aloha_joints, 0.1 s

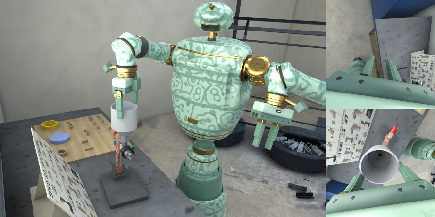R joints 109 -6 -98 36 147 -118 154, 579 -11 371, 0 1 -100, -95 -30 0, 90. L joints 47 80 -26 121 -136 114 -132, 418 405 330, 33 0 -94, 72 -64 26, 34. Torso joints 404. Base. Camera 1148 577 708, -74 -56 -37, -62 78 4
[0.823, 1.392, -0.450, 2.117, -2.382, 1.984, -2.303, 0.31, 1.907, -0.096, -1.716, 0.635, 2.568, -2.068, 2.691, 0.82, 0.404, 0.000, 0.000, 0.000]

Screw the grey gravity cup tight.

[0.820, 1.399, -0.445, 2.127, -2.376, 1.982, -2.295, 0.31, 1.917, -0.074, -1.724, 0.679, 2.581, -2.063, 2.752, 0.74, 0.404, 0.000, 0.000, 0.000]
